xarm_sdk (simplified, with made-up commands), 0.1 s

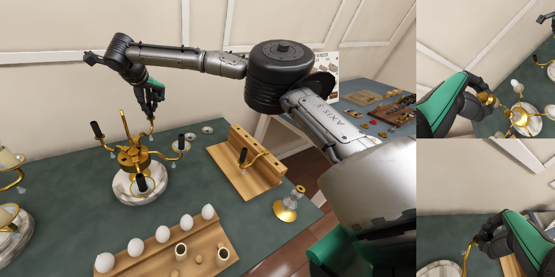R 676 -123 218, -2 2 -100, 76 -64 -3, 11, tips 15 33 124, 24 58 126, 6 60 125, -10 43 56, -21 39 55. L 541 326 463, 0 0 -100, -98 21 0, 19, tips 15 -30 124, 24 -65 125, 5 -62 125, -10 -43 56, -22 -42 51. Base. Head -29 32. Camera 147 -43 519, 66 -41 -63, -47 -88 7
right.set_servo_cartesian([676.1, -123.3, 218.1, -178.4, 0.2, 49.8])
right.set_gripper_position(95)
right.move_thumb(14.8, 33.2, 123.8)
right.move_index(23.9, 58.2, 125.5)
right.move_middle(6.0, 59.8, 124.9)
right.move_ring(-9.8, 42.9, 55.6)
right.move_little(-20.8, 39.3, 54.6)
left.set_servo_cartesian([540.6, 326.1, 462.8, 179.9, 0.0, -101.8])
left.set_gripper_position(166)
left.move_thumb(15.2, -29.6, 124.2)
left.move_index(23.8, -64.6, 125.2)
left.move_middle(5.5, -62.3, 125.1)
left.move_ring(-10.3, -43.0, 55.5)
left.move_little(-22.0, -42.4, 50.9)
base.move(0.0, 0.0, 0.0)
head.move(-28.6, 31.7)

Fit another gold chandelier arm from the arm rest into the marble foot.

right.set_servo_cartesian([676.0, -123.7, 214.1, -178.4, 0.2, 49.8])
right.set_gripper_position(0)
right.move_thumb(16.3, 47.6, 119.0)
right.move_index(22.3, 51.2, 123.2)
right.move_middle(5.9, 53.5, 122.4)
right.move_ring(-10.1, 42.5, 56.0)
right.move_little(-20.5, 40.2, 54.3)
left.set_servo_cartesian([540.2, 326.2, 463.3, 179.9, 0.0, -101.8])
left.set_gripper_position(35)
left.move_thumb(17.1, -42.7, 120.1)
left.move_index(22.4, -55.9, 122.6)
left.move_middle(5.5, -57.5, 123.3)
left.move_ring(-10.4, -43.2, 55.2)
left.move_little(-21.4, -41.5, 51.5)
base.move(0.0, 0.1, 0.0)
